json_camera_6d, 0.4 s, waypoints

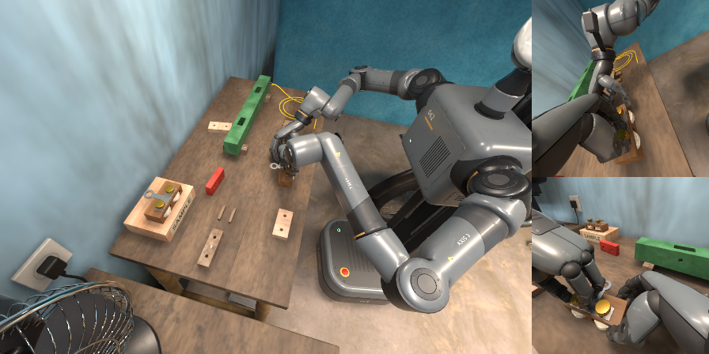R 73 -68 886, 5 96 29, -100 3 9, 43, tips 16 17 123, 26 76 125, 6 76 125, -14 43 56. L 80 -23 816, -6 63 78, 13 78 -62, 16, tips 17 -31 124, 25 -64 125, 6 -64 125, -13 -40 63. Base. Camera 674, 6 -62 -78
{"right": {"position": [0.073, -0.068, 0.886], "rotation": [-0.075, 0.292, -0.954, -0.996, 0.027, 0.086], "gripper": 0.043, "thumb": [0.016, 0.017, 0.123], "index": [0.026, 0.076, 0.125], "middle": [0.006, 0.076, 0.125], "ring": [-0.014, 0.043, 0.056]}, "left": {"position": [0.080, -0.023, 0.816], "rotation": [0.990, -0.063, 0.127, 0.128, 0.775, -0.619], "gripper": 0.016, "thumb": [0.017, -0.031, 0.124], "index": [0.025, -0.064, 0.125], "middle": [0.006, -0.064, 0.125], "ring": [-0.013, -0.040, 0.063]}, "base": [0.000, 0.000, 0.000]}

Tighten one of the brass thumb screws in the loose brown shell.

{"right": {"position": [0.072, -0.068, 0.887], "rotation": [-0.078, 0.292, -0.953, -0.996, 0.028, 0.090], "gripper": 0.028, "thumb": [0.020, 0.041, 0.118], "index": [0.027, 0.066, 0.124], "middle": [0.005, 0.063, 0.121], "ring": [-0.013, 0.043, 0.056]}, "left": {"position": [0.081, -0.025, 0.817], "rotation": [0.929, -0.253, 0.271, 0.366, 0.738, -0.566], "gripper": 0.022, "thumb": [0.017, -0.028, 0.124], "index": [0.025, -0.068, 0.125], "middle": [0.006, -0.068, 0.125], "ring": [-0.013, -0.040, 0.065]}, "base": [0.000, 0.000, -0.001]}
